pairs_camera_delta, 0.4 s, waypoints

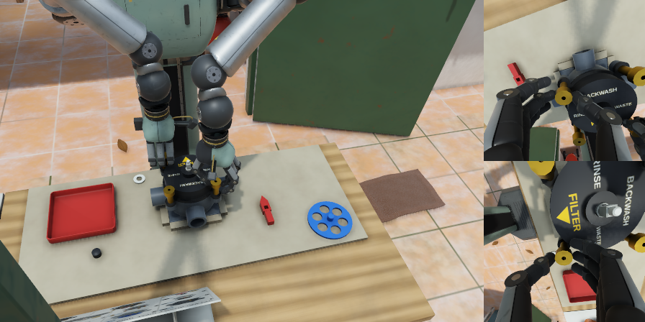R -213 -15 1062, -6 68 73, 14 73 -67, 26, tips 0 -23 145, 23 18 146, 0 21 147, -23 18 146. L -67 51 1007, -5 68 73, -99 -11 4, 23, tips 0 20 145, 23 -29 146, 0 -20 147, -23 -29 147. Base. Camera 930, 4 -68 -73

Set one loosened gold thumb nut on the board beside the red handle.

R: position x=+1 y=-1 z=+0 rotation rx=-1.1 ry=+18.0 rz=+19.4 grip=+12 thumb thumb_x=+0 thumb_y=-5 thumb_z=-1 index index_x=+0 index_y=+8 index_z=+0 middle middle_x=+0 middle_y=+6 middle_z=-1 ring ring_x=+0 ring_y=+8 ring_z=+0 | L: position x=+1 y=+1 z=+0 rotation rx=+1.9 ry=-33.3 rz=-36.0 grip=-13 thumb thumb_x=+0 thumb_y=+0 thumb_z=-1 index index_x=+0 index_y=+0 index_z=+0 middle middle_x=+0 middle_y=+6 middle_z=-1 ring ring_x=+0 ring_y=+0 ring_z=+0 | base forward=-1 left=+0 turn_left=+0.0
